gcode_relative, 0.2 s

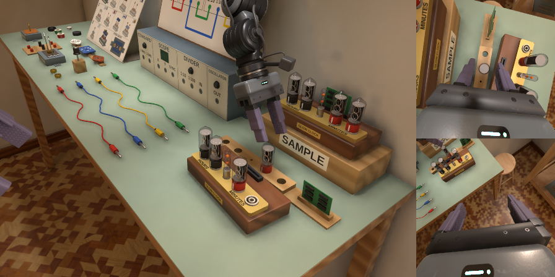R 357 -27 1132, 26 59 -76, 90 -43 -2, 94. L 339 460 981, 50 0 -86, 0 -100 0, 47. Base. Camera 776 -32 1381, -68 50 -54, 59 81 0

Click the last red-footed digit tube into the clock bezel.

T2 G91 G1 X0.0 Y-0.2 Z-13.1
